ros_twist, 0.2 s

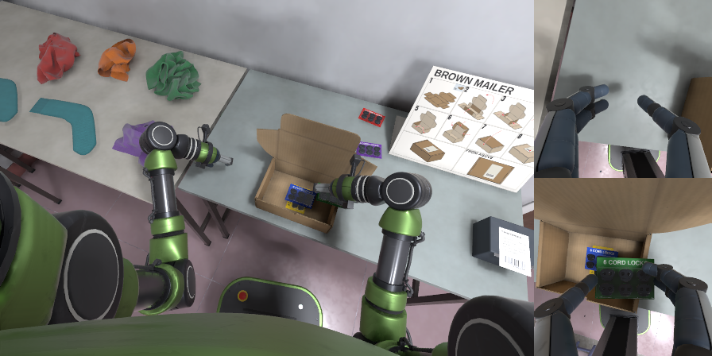R 423 -120 913, 33 14 -93, 5 -99 -13, 69, tips 0 -44 145, 12 34 146, -12 50 146. L 502 239 847, 34 -15 -93, -5 -99 14, 39, tips 0 29 145, 12 -28 147, -12 -27 146. Base. Camera 96 11 1575, 46 8 -89, 17 -99 0

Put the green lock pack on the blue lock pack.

right_twist: {linear: {x: 0.030, y: 0.103, z: -0.029}, angular: {x: -0.24, y: -0.13, z: -0.17}}
right_gripper: {position: 0.054}
right_thumb: {thumb_x: 0.000, thumb_y: 0.000, thumb_z: 0.000}
right_index: {index_x: 0.000, index_y: 0.000, index_z: 0.000}
right_middle: {middle_x: 0.000, middle_y: 0.000, middle_z: 0.000}
left_twist: {linear: {x: 0.000, y: 0.000, z: 0.000}, angular: {x: 0.00, y: 0.00, z: 0.00}}
left_gripper: {position: 0.039}
left_thumb: {thumb_x: 0.000, thumb_y: 0.000, thumb_z: 0.000}
left_index: {index_x: 0.000, index_y: 0.000, index_z: 0.000}
left_middle: {middle_x: 0.000, middle_y: 0.000, middle_z: 0.000}
cmd_vel: {linear: {x: 0.000, y: 0.000}, angular: {z: 0.00}}
